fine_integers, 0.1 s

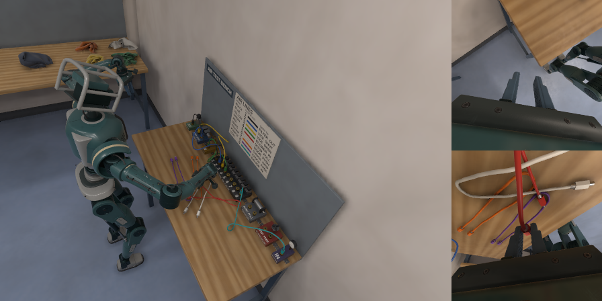R 417 -298 106, -21 40 -89, -75 -65 -11, 16. L 312 415 283, 19 -22 -96, -73 -68 1, 27. Base. Camera -53 -1132 1344, 44 56 -70, 85 -51 13
41742,-29829,10570,-25659,11319,5211,1572,31191,41546,28320,27404,-11973,3983,2728,0,0,0

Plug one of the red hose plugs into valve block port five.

43077,-29776,13719,-26998,10052,2748,0,31170,41548,28320,27402,-11944,3991,2728,-2,-1,0
